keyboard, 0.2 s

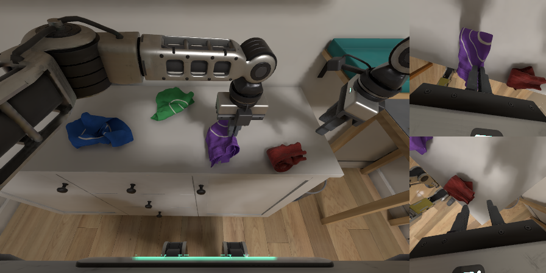R 318 346 289, -15 98 9, 52 0 86, 41. L 79 377 288, -6 100 -1, 100 6 5, 4. Base. Head 0 54. Camera 1286, 0 81 58, 100 0 0

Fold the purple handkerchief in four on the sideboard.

R> d6 L> d9 f8 j2 x2
